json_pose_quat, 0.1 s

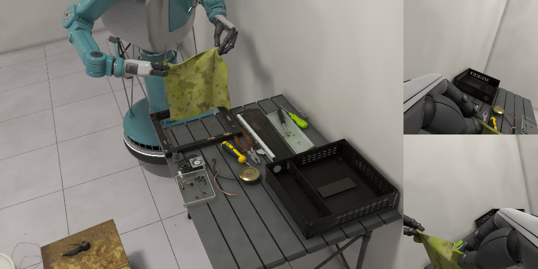R 260 -335 249, 37 80 -48, 93 -34 15, 0, tips 17 41 125, 22 52 126, 4 46 124. L 392 -179 260, -3 -82 -56, -100 3 0, 0, tips 14 -42 124, 22 -51 126, 5 -51 126. Camera 947 -1327 906, -39 68 -62, 90 43 -10
{"right": {"position": [0.260, -0.335, 0.249], "rotation": [0.236, -0.682, -0.524, -0.453], "gripper": 0.000, "thumb": [0.017, 0.041, 0.125], "index": [0.022, 0.052, 0.126], "middle": [0.004, 0.046, 0.124]}, "left": {"position": [0.392, -0.179, 0.260], "rotation": [0.336, 0.615, -0.636, 0.324], "gripper": 0.000, "thumb": [0.014, -0.042, 0.124], "index": [0.022, -0.051, 0.126], "middle": [0.005, -0.051, 0.126]}}

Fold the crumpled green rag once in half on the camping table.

{"right": {"position": [0.265, -0.335, 0.231], "rotation": [0.235, -0.685, -0.525, -0.446], "thumb": [0.020, 0.079, 0.104], "index": [0.019, 0.026, 0.112], "middle": [0.005, 0.035, 0.118]}, "left": {"position": [0.376, -0.165, 0.254], "rotation": [0.330, 0.618, -0.639, 0.318], "thumb": [0.020, -0.078, 0.105], "index": [0.018, -0.028, 0.113], "middle": [0.005, -0.039, 0.119]}}
